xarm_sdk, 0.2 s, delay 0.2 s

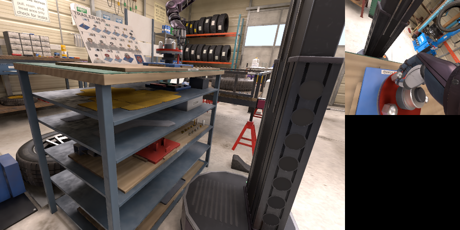R 387 -185 991, 0 -1 -100, -68 73 -1, 11, tips 12 25 104, 20 51 106, 5 48 104, -8 36 47, -18 35 42. Base. Camera 131 707 891, 28 -91 -30, -95 -31 5
arm.set_servo_cartesian([386.5, -184.6, 991.0, -179.7, -0.5, -137.2])
arm.set_gripper_position(121)
arm.move_thumb(12.1, 25.3, 104.5)
arm.move_index(20.2, 51.2, 105.6)
arm.move_middle(4.9, 47.6, 104.1)
arm.move_ring(-8.1, 36.0, 46.8)
arm.move_little(-18.4, 35.4, 42.5)
base.move(0.0, 0.0, 0.0)

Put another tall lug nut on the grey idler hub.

arm.set_servo_cartesian([387.0, -184.9, 990.3, -180.1, -0.2, -153.3])
arm.set_gripper_position(349)
arm.move_thumb(13.1, 14.3, 104.1)
arm.move_index(20.6, 62.1, 104.8)
arm.move_middle(5.2, 60.7, 104.6)
arm.move_ring(-8.1, 34.5, 48.8)
arm.move_little(-17.9, 33.9, 44.5)
